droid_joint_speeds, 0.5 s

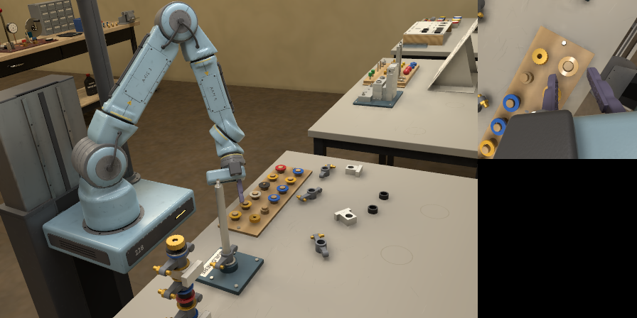R joints -67 37 -19 136 -71 40 150, 360 178 54, 42 -52 -74, -77 -63 0, 42. Torso joints 541. Base. Camera 911 -698 666, -47 77 -43, 87 49 -9

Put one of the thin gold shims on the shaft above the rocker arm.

[0.02, 0.13, -0.09, 0.03, -0.19, -0.19, 0.25, 0.42, 0.000, 0.000, 0.000, 0.000]
